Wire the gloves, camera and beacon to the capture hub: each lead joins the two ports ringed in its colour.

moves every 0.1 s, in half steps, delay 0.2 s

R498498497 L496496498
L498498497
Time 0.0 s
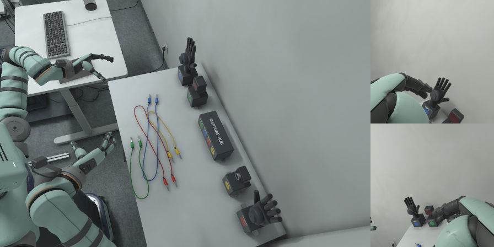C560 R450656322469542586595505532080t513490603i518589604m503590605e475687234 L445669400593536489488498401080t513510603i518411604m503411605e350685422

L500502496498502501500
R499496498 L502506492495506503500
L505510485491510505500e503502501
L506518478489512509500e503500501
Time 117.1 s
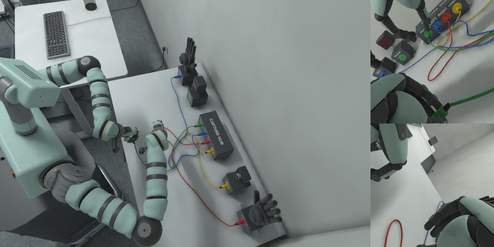C560 R498736368524595518482486597022t513522604i518557605m503557605e488702266 L465751366498600498419497442008t513472604i518451605m503451605e423694424

B527510435
B527511434
B526510438
B522508446
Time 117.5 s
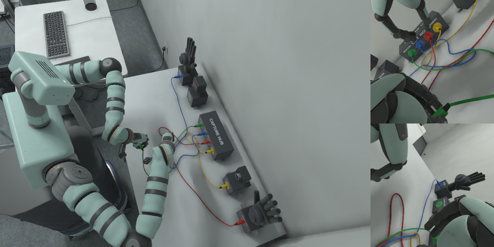C560 R509736353527595513501486599022t513522604i518557605m503557605e479702254 L476751357497600498409497459008t513472604i518451605m503451605e445694421

B517507458
B511505473
B504502489
hold
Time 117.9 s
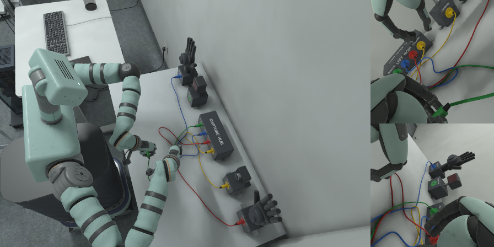C560 R515736341528595509514486598022t513522604i518557605m503557605e471702247 L483751350497600499404497472008t513472604i518451605m503451605e461694417

hold
hold
hold
L505498520501510497500
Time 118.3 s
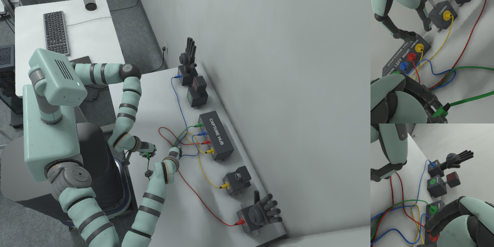C560 R514736340529595509515486598022t513522604i518557605m503557605e471702247 L482751349497600499404497472008t513472604i518451605m503451605e461694417

L512498540503520494500
L520498565507534491500
L528500590507548489500
L532502606509556488500
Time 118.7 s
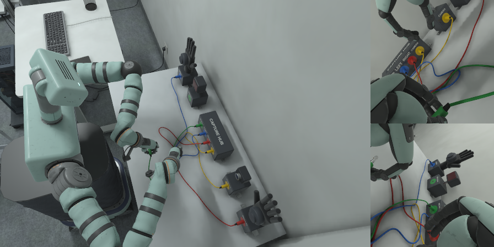C560 R514736340528595509515486598022t513522604i518557605m503557605e471702247 L485751358501600502401501487008t513472604i518451605m503451605e460698429

L536504611509558488500i499512495m501507498
L537504610509558488500
L536504609511560491500
L536506609514560504500
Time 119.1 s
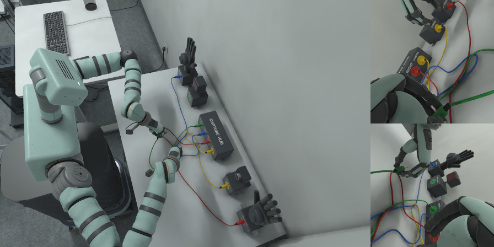C560 R514736341528595509515486598022t513522604i518557605m503557605e471702247 L494752382512599505405510531008t513472604i519451605m503451606e448711459

L539510609514558512500
L541510608516556519500
L542510607518556522500
L540510604518556522500
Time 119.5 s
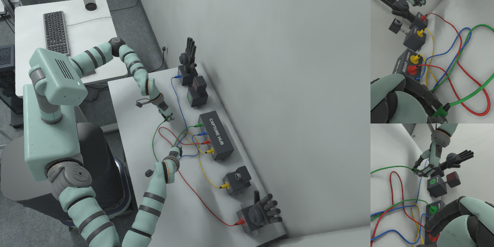C560 R514736340529595509515486598022t513522604i518557605m503557605e471702247 L503755407507599511428498569008t513472604i519451605m503451606e435709473

L538510596517554520500
L538512580515544517500
L535516559512532512500
L524514532507518508500
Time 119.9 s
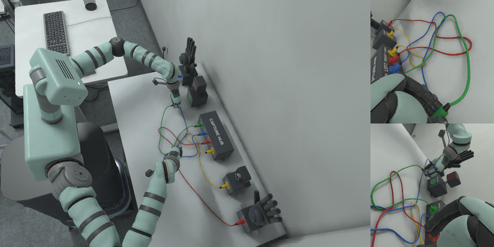C560 R514736341529595509515487598022t513522604i518557605m503557605e471702247 L513758428498598522460479589008t513472604i519451605m503451606e440710469

L513510513
L505504504
hold
L497496499502500499500
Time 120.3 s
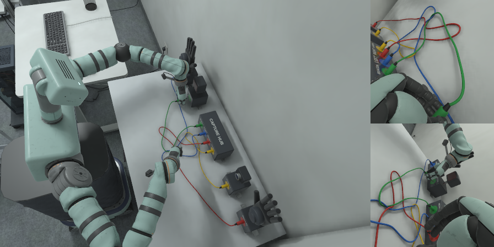C560 R514736340528595509515487598022t513522604i518557605m503557605e471702247 L517761433496597524468476592008t513472604i519451605m503451606e444711465

hold
hold
hold
hold
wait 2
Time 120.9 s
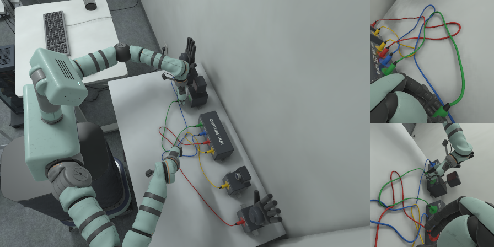C560 R514736340528595509515487598022t513522604i518557605m503557605e471702247 L517761433496597525468475591008t513472604i519451605m503451606e444711465

L503496501500504500500
L511496503498506501500
L515496505499504503500
L517496506501504502500
L518494508
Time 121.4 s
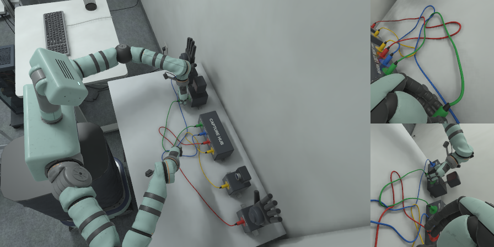C560 R514736340528595509515487598022t513522604i518557605m503557605e471702247 L520761434496597525471475593008t513472604i519451605m503451606e446711461

L517496506
L512498505
L510496506
hold
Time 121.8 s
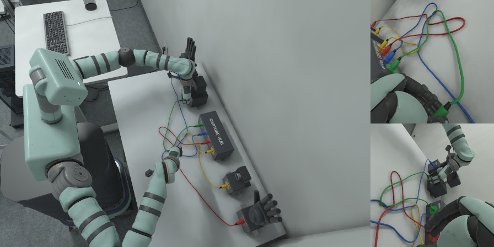C560 R514736340529595509515486598022t513522604i518557605m503557605e471702247 L523761435496597525472475593008t515472605i519451605m503452606e450711457

Lt499480492i498512495m501507497
hold
hold
L498498501501498497500t499490497i499506498m500503498
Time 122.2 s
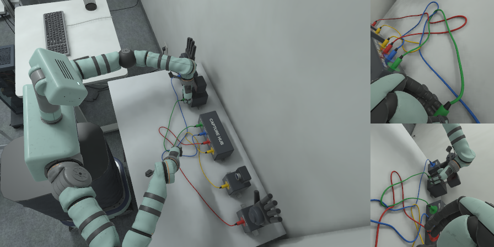C560 R514736340529595509515486598022t513522604i518557605m503557605e471702247 L524760435496597525472475593008t515472604i518451605m504452606e450711455

L497498502500496496500t500501500i501500500m499500500
L496498500499492491500i501499500m499499500
L495498499504486486500t500501500i501498500m500499500
L490498499505480481500t500501500i500498500m500498500
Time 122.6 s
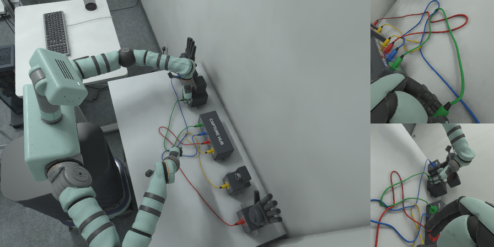C560 R514736340528595509515486598022t513522604i518557605m503557605e471702247 L524761435498597525468476592011t515474605i519450605m503451606e448711458

L485498497505478476500t500502500i500497500m500497500
L481498495503482477500t499504499i499496500m500494499
L479498496502486483500
L482496497501486486500t499500500m500497500
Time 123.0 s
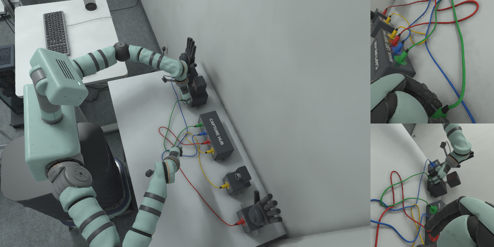C560 R514736340528595509515486598022t513522604i518557605m503557605e471702247 L522761434510595529451479585017t514477605i519447605m503447606e441711468

L483498498500488488500t499499500
L488498500500494493500
Lm500501500
hold
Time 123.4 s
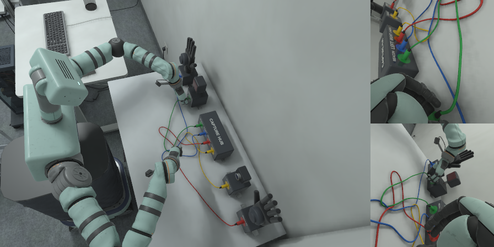C560 R514736340528595509515487598022t513522604i518557605m503557605e471702247 L520761434516594531443483580020t513477604i518445605m503444606e436711473

hold
Lt499496500i500505500m500506499
L498496501500498500500
Lt500496500i500505500m500501500
L497496502t500496500i500505500m500498500
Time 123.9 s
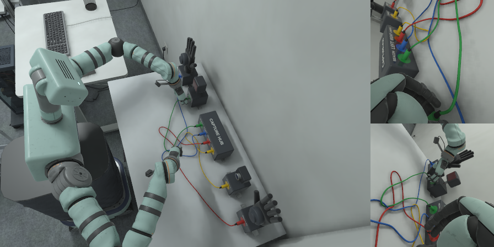C560 R514736340528595509515487598022t513522604i518557605m503557605e471702247 L520761434516594531443483580016t513475604i518447605m503447605e436711473

Li500505500
Lt500497500i500505500
L501498502t500496500i500506500
L508498505i500506499
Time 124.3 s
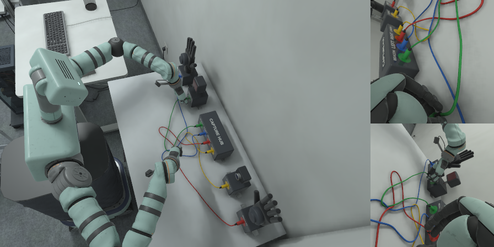C560 R514736340528595509515487598022t513522604i518557605m503557605e471702247 L520761434515594531442483580009t513471604i518453606m503445606e436711473

L513496506t500495499i499505498m500503499
L518496508t502482493i498513494m500508497
L522498510t503470485i497521489m500511496
L523498512t504463478i497525485m501513495
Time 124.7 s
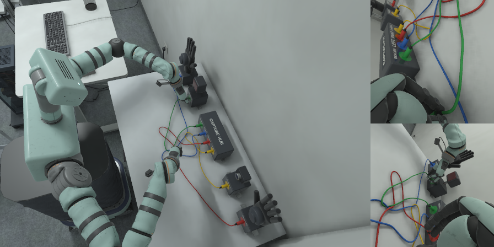C560 R514736340529595509515486598022t513522604i518557605m503557605e471702247 L522761435515594531442483580007t514470605i518456606m503446605e437712471

L517496509m501513494
Li497525485
Lt503464478
hold
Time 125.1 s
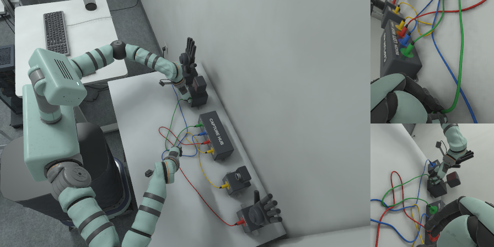C560 R514736340529595509515486598022t513522604i518557605m503557605e471702247 L524761436515594531443483580003t515468604i518458605m504448604e439712470

Lt503465479i497524486m500512495
L503494505t501476487i498514492m500506497
L498494504t498500498i500492500m499494500
L494494501t497518501i501480501m499486501
L492492498t498522501i501478500m499485501
L491488496t498520501i499478499
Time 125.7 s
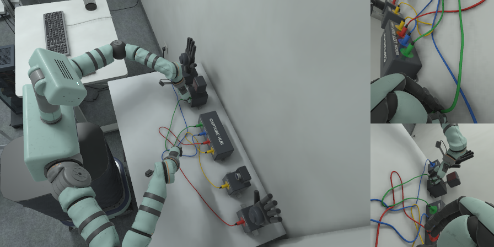C560 R514736341528595509515487598022t513522604i518557605m503557605e471702247 L524761436515594531443483580007t515469603i518454605m504445604e438712471

L487482494t500508500i499490499m500496500
L483472491i499497500
L480464489m500501500
L471456487497504499500t500499500
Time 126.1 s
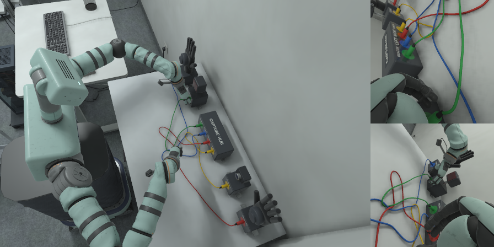C560 R514736340528595509515487598022t513522604i518557605m503557605e471702247 L522758435516594531442483580045t513489605i518431605m503432605e437710472

L462450483495506499500i500501500
L449442481494508497500e470470524
L437438479490512494500e462468530
L432438480488514495500
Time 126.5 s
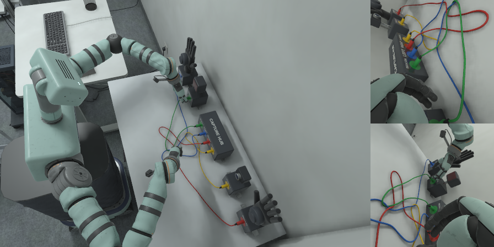C560 R514736340528595509515486598022t513522604i518557605m503557605e471702247 L515749431518594528445486582043t513489605i518432605m503433605e432704476

L436440482489514497500
L452454486490510499500
L469470491493506500500
L485484495
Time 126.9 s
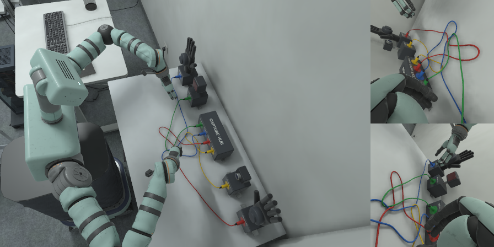C560 R514736341528595509515486598022t513522604i518557605m503557605e471702247 L502736427524595519453494588043t513489605i518433605m503433605e423699482

L495494499
hold
hold
L497498499499500498500
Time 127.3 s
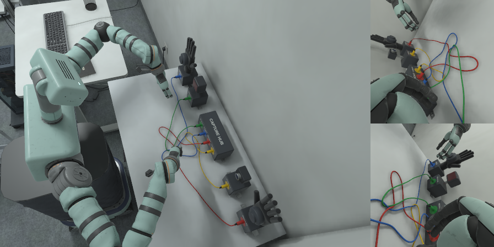C560 R514736341528595509515487598022t513522604i518557605m503557605e471702247 L499734426524596517454496589043t513489605i518433605m503433605e421698483

hold
hold
hold
hold
hold
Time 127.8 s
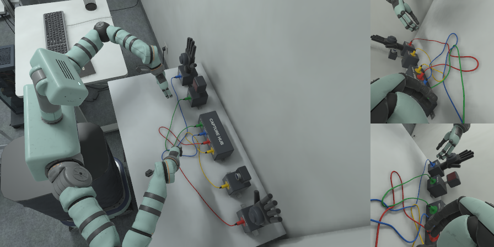C560 R514736341528595509515487598022t513522604i518557605m503557605e471702247 L499734426525596516454497589043t513489605i518433605m503433605e421698483

hold
hold
hold
hold
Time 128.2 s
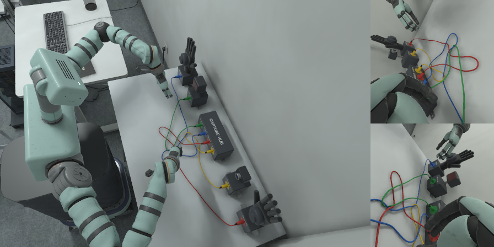C560 R514736341528595509515487598022t513522604i518557605m503557605e471702247 L499734426525596516454497589043t513489605i518433605m503433605e421698483

hold
hold
hold
hold
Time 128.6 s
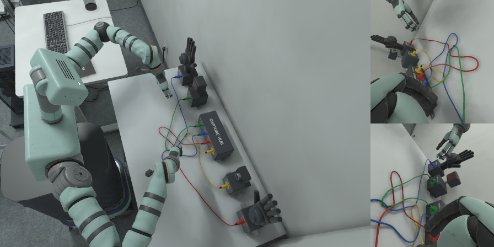C560 R514736341528595509515487598022t513522604i518557605m503557605e471702247 L499734426525596516454497589043t513489605i518433605m503433605e421698483

done
